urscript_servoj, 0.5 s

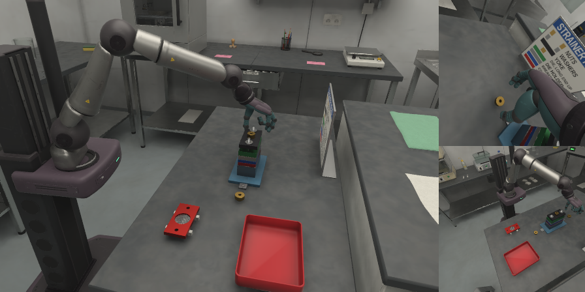R joints -11 34 10 78 -3 32 -4, 655 213 76, 0 0 -100, 92 40 0, 67, tips 15 6 124, 24 87 126, 7 88 125, -10 41 65, -21 39 59. Torso joints 554. Base. Camera 647 -813 573, -11 87 -49, 99 13 1
servoj([-0.1860, 0.5852, 0.1703, 1.3657, -0.0491, 0.5502, -0.0777])
rq_move(77)
set_thumb([0.015, 0.006, 0.124])
set_index([0.024, 0.087, 0.126])
set_middle([0.007, 0.088, 0.125])
set_ring([-0.010, 0.041, 0.065])
set_little([-0.021, 0.039, 0.059])
set_torso([0.554])
set_base([0.000, 0.000, 0.0000])

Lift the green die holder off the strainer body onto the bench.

servoj([-0.1722, 0.4315, 0.0927, 1.2854, -0.0721, 0.7770, 0.0538])
rq_move(76)
set_thumb([0.015, 0.005, 0.124])
set_index([0.024, 0.088, 0.126])
set_little([-0.021, 0.039, 0.060])
set_base([0.000, 0.000, -0.0004])
